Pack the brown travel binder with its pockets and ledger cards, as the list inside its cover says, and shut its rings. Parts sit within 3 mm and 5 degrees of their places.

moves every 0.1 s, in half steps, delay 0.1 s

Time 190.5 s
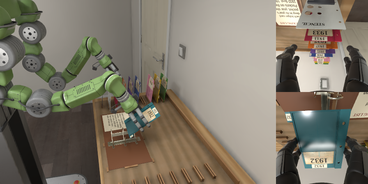C528 R502643449547587513476499597121t518431647i518568647m482568647r482432647e398606429 L466623545555583514475500597126t518575646i518425646m482425646r482575646e378625526

R458532437488500538500
R458532440488502538500
R460536446491502535500
R464540454492500533500
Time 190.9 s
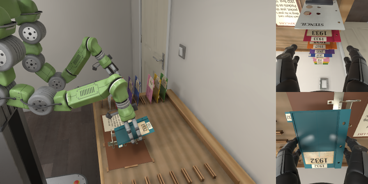C528 R493650436522597506476500597121t518431647i518568647m482568647r482432647e402602428 L466623545555583514475500597126t518575646i518425646m482425646r482575646e377625526

R469544467492500526500 L497498501
R476544481494500520500
R484538492497500512500
R489526498497500508500
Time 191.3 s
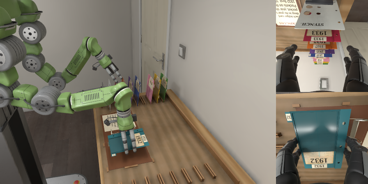C528 R487659429505600502476500597121t518431647i518568647m482568647r482432647e406601427 L466623545555583514475500597126t518575646i518425646m482425646r482575646e377625526

hold
hold
hold
hold
R498502499 L503504502t500502499i500499499m500498499r500502498
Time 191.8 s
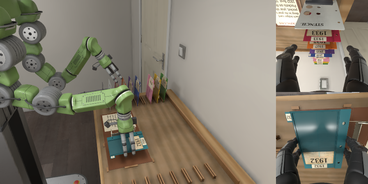C528 R486661429503600501476500597121t518431647i518568647m482568647r482432647e407602427 L466623545555583514475500597126t518575646i518425646m482425646r482575646e377625526

R498504499 L508512503
R498508499 L515522503499500502500r500502499
R500510500 L515530503i500499500
R500516500502502501500 L509536504
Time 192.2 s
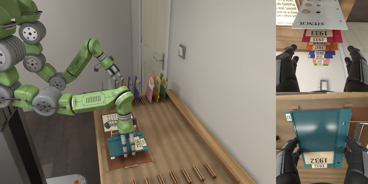C528 R486663429503600501476500597121t518431647i518568647m482568647r482432647e407602427 L468626545554583514475500597126t518577645i518424645m482423645r482577645e378626526

R497520501 L502534501
R496524499 L497526501
R496526499 L496516499
R498526499
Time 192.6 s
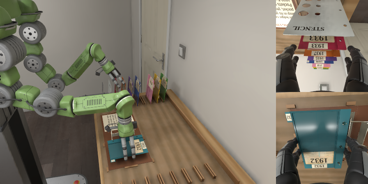C528 R486668429502600501477499597121t518431647i518568647m482568647r482432647e408604427 L469633546554583514475500597126t518577645i518423645m482423645r482577645e376628526

R500524500
R498520499
R499512502
hold
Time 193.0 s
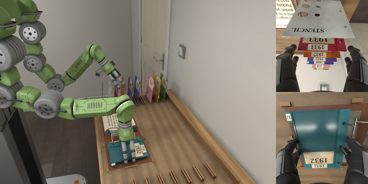C528 R487673429502600501477499597121t518431647i518568647m482568647r482432647e408606427 L469633546554583514475500597126t518577645i518423645m482423645r482577645e375628526

R497498501
hold
hold
hold
Rt500503501i500493502m500492502r500507502 Lt500494502i500505502m500503502r500495502
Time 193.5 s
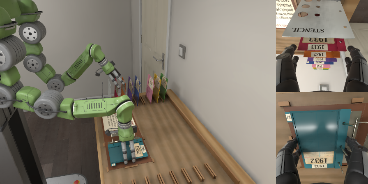C528 R486673429502600501477499597121t518431647i518568647m482568647r482432647e408606427 L469633546554583514475500597126t518577645i518423645m482423645r482577645e375628526

Rt500501500i500498500m500498500r500502500 Lt500488502i500510502m500509502r500490502
Rt500499500i500501500m500501500r500499500 Lt500487501i500512501m500512501r500488501
Rt500499500i500502500m500502500r500499500 Lt500491500i500510500m500512500r500490500
Rt500498501i500502501m500502501r500498501 Lt500501501i500503502m500501501r500499501
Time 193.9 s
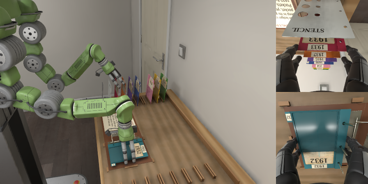C528 R486673429502600501477499597124t518429647i518569647m482570647r482430646e408606427 L469633546554583514475500597121t518567646i518431646m482434647r482566647e375628526

Rt500498500i500502500m500502500r500498500 Lt500501502i500504503m500498502r500501502
Rt500497499i500504499m500503499r500496499 Lt500499502i500507503m500500502r500499502
Rm500503499 Lt500494501m500505501r500495501
Rt500498499i500503499m500503499 Lt500493501i500507501r500496500
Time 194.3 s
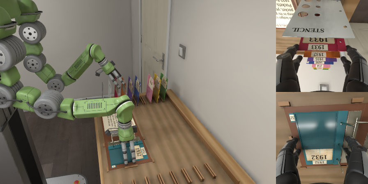C528 R486673429502600501477499597126t518426647i518573647m482573646r482427646e408606427 L469633546554583514475500597123t518570647i518431647m482434648r482565649e375628526

hold
Rr500499500
Ri500501500 Li500508502
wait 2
R498496499
R498490499 L494496498
R497478501 L489492498
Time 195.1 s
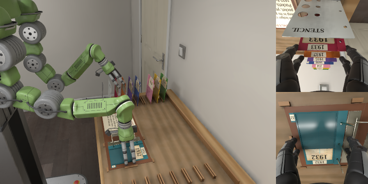C528 R487673429502600501477499597126t518424646i518575646m482575646r482425646e408606427 L469633546554583514475500597121t518568647i518431646m482438649r482561649e375628526

R497462501 L485488497
R497446501 L483486496
R497434501 L483490496
R499428502 L488492497
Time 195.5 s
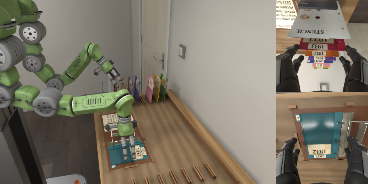C528 R486664429503600501477499597126t518424646i518575646m482575646r482425646e407603427 L466631545554583514475500597121t518568647i518431646m482438649r482561649e374628525

R499426504
R497432505e508478503
R497448505e508488503
R498466503e506494502
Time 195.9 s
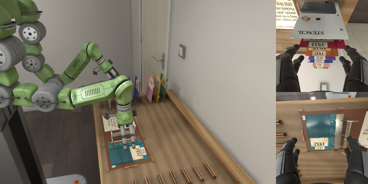C528 R486650430503600501477499597126t518424646i518575646m482575646r482425646e408598427 L465631545554583514475500597121t518568647i518431646m482438649r482561649e373628525

R499482502e506496502
R497494501
hold
hold
Rt500497498i500503498m500503498r500497498 L497494501
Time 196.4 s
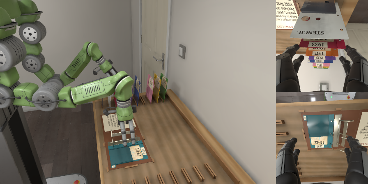C528 R486646430502600501477499597126t518424646i518575646m482575646r482425646e409597427 L465631545554583514475500597121t518568647i518431646m482438649r482561649e373628525

Rt500496498i500504498m500504498r500496498 L498488499
Rt500497498 L500482493
L503476485
L506470470
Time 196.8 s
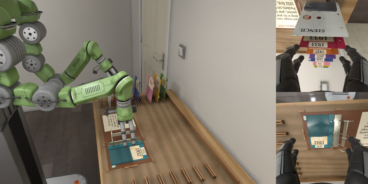C528 R486647430502600501477499597126t518421644i518579644m482578644r482421644e409597427 L466628544554583514475500597121t518568647i518431646m482438649r482561649e375627525

L510466456501500498500
L516462438
L519460426501500496500
R503496507501500496500 L522464411501502496500
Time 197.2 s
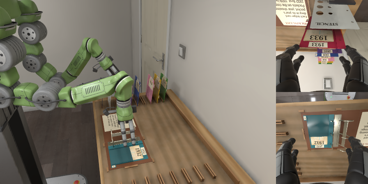C528 R486647430502600501477499597126t518421644i518579644m482578644r482421644e409597427 L469621534555582515475499597121t518568647i518431646m482438649r482561649e379625524

R509494516502498489500 L528468403501502496500
R518490527505498482500 L537468407
R527486538506500473500 L544470418502500497500
R533482547508500467500 L555470433
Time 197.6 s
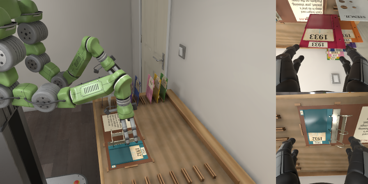C528 R490645434512599504476499597126t518421644i518579644m482578644r482421644e407598427 L476614514557581515475499597121t518568647i518431646m482438649r482561649e387621517

R537482552509498465500 L567470449
R539482553509498462500 L580470468
R539482553509500462500 L590472482499502497500
R539482556510500461500 L598470494
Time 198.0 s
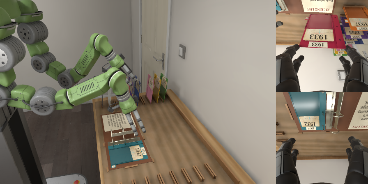C528 R499642445536593509475500597126t518421644i518579644m482578644r482421644e403603429 L491609504557581517475498597121t518568647i518431646m482438649r482561649e401613510

R538482555510498461500 L601470504
R533482554510498463500 L594474508
R529482556510500463500 L582478508
R518482558510500461500 L565482508
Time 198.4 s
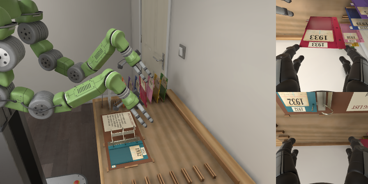C528 R508638457559579516474500597126t518421644i518579644m482578644r482421644e399609430 L512603504557580516475498597121t518568647i518431646m482438649r482561649e417603508

R506482562510500461500 L550484508t500496501i500509502
R495482564512500462500 L534488506
R492482565512500462500 L519492504
R491482566512500462500 L507496505
